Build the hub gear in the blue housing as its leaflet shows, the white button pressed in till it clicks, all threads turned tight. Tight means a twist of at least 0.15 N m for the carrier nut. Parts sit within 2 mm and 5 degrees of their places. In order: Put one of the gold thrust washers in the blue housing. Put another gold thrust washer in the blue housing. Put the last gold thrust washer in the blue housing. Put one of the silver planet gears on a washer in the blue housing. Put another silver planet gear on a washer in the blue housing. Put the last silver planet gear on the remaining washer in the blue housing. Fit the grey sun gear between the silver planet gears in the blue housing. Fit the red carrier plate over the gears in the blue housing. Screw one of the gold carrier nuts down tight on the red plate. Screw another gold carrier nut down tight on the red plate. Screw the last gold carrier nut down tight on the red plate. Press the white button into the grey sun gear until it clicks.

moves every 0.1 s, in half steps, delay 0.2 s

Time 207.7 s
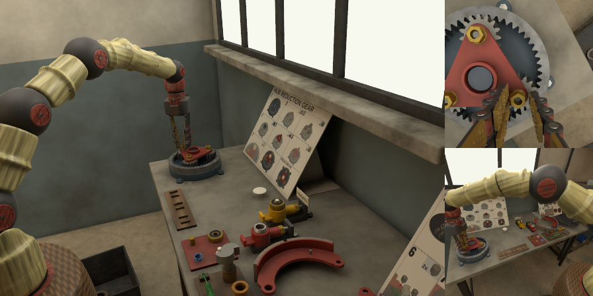C523 R451632582501600500402500521027e408533490

hold
R500492498500452500500
R500488498500404500500
R500486498502376500500
R501488496502376500500
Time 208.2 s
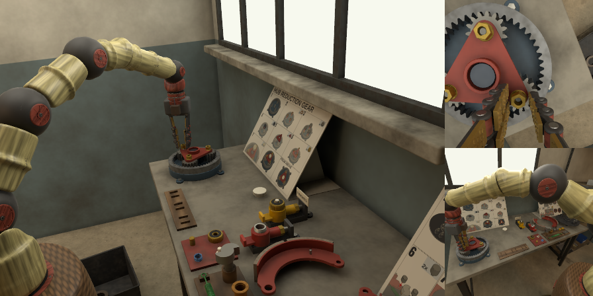C523 R451632582501600500402501480027e408533490

R501490496500376500500
R500492498500376500500
R500494498500374500500
R500494498500376500500
R499496496500376500500
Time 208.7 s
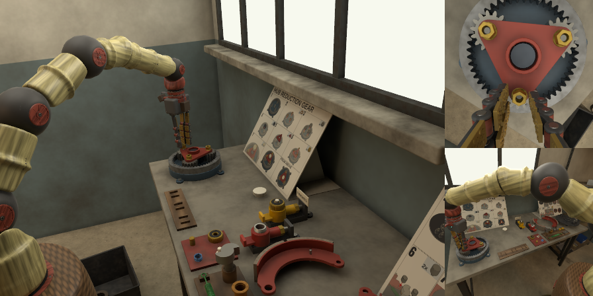C523 R451630583501600501462501408027e408532489

R499496498500376500500
R499496496500374500500
R499496498500374500500
R499496496500376500500
R500496498500376500500
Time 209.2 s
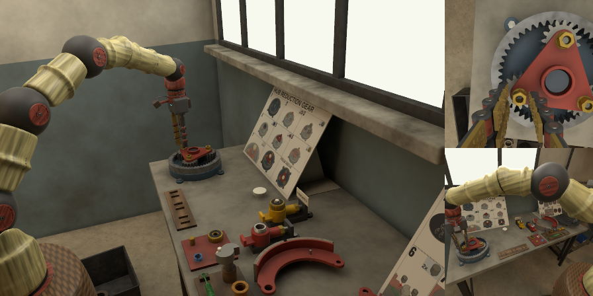C523 R451630582500600501564501423027e408532489

R501496496500376500500
R501496496500376500500
R499496496500376500500
R499496498500374498500
R499496498500374498500
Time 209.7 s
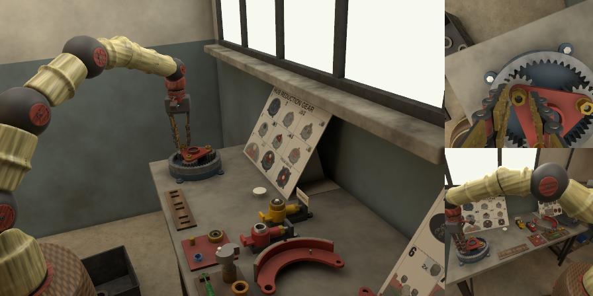C523 R451630582500600501598500519027e408532489

R499496498500376500500
R499498498500376500500
R501502496500376500500
R499502496500376500500
R499502496500382500481
